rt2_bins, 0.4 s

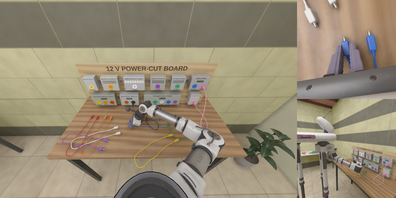R 677 158 817, -3 50 -87, 100 7 1, 13. Base. Camera 255 5 1441, 76 4 -65, 6 -100 0

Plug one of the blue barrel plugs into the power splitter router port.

0 131 120 172 129 130 116 254 128 128 128
